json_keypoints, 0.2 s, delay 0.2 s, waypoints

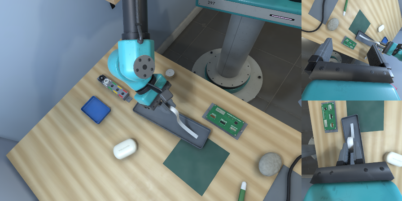R 708 -104 860, 7 61 -79, 99 -11 1, 12. L 640 226 1011, 50 -24 -83, 21 -90 39, 94. Camera 885 28 1394, -29 -32 -90, -46 87 -16
{"right": {"points": [698.7, -176.6, 954.6, 691.6, -102.1, 859.5, 723.8, -105.8, 859.7]}, "left": {"points": [580.2, 255.0, 1110.5, 652.7, 175.0, 1033.1, 628.3, 277.0, 988.6]}}

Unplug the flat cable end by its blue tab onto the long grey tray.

{"right": {"points": [699.2, -231.3, 898.7, 693.3, -175.2, 792.3, 713.6, -176.9, 792.3]}, "left": {"points": [580.2, 255.0, 1110.5, 652.7, 175.0, 1033.0, 628.2, 277.0, 988.6]}}
